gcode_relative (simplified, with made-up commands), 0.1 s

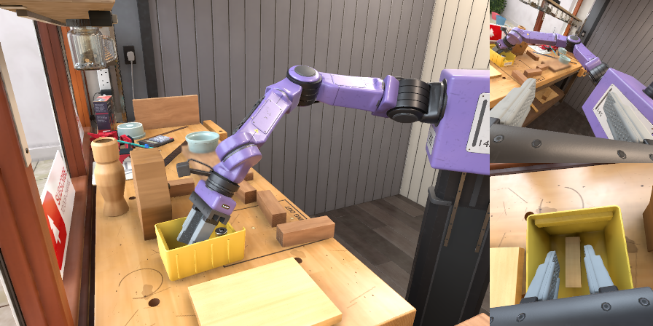R 583 -638 949, 46 -34 -82, -60 -80 0, 36. L 399 92 1255, -34 -94 -7, -91 31 27, 94. Camera 1060 -315 1346, -86 -36 -37, -38 92 -1

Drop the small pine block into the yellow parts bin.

T1 G91 G1 X-8.3 Y6.1 Z16.2
